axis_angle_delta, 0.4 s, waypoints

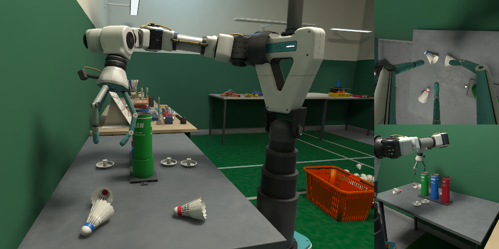R 659 -146 198, 26 21 -94, -71 -62 -33, 77, tips 0 -45 200, 39 23 199, -39 22 199. Base. Camera 876 490 374, -61 -77 -20, -79 62 2

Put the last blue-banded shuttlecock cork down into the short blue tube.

position: 6.0 7.5 -12.6; rotation: 0.57 -0.55 -0.61 8.6; gripper: 7.7; thumb: 0.0 0.1 0.0; index: -0.1 -0.1 0.0; middle: 0.1 0.0 0.0
base: 0.0 0.0 0.0
